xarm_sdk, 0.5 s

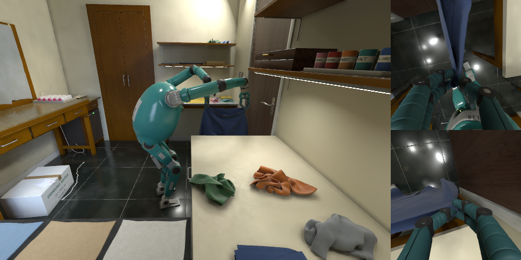R 701 -205 978, 19 -3 -98, 87 -45 18, 0, tips 0 -7 146, 12 1 146, -12 4 146. L 373 -92 979, 1 1 -100, -53 -85 -1, 0, tips 0 5 146, 12 -9 146, -12 -7 148. Base. Camera -233 -1496 1347, 32 88 -36, 94 -34 1
right.set_servo_cartesian([700.8, -204.6, 977.5, 169.4, -3.7, 63.2])
right.set_gripper_position(0)
right.move_thumb(0.0, -6.6, 146.5)
right.move_index(11.5, 0.9, 146.4)
right.move_middle(-11.5, 4.4, 146.4)
left.set_servo_cartesian([373.4, -91.7, 979.3, -179.2, -0.3, -32.2])
left.set_gripper_position(0)
left.move_thumb(0.0, 4.7, 145.9)
left.move_index(11.5, -8.6, 145.8)
left.move_middle(-11.5, -7.3, 147.8)
base.move(0.0, 0.0, 0.0)

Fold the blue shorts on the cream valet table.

right.set_servo_cartesian([701.8, -205.5, 975.5, 169.5, -3.7, 63.2])
right.set_gripper_position(3)
right.move_thumb(0.0, 24.6, 126.2)
right.move_index(11.5, -19.9, 133.2)
right.move_middle(-11.5, -17.0, 133.7)
left.set_servo_cartesian([374.6, -92.3, 978.1, -179.0, -0.7, -32.2])
left.move_thumb(0.0, -24.6, 126.3)
left.move_index(11.5, 13.5, 135.2)
left.move_middle(-11.5, 18.5, 133.8)
base.move(0.4, -0.2, 0.0)
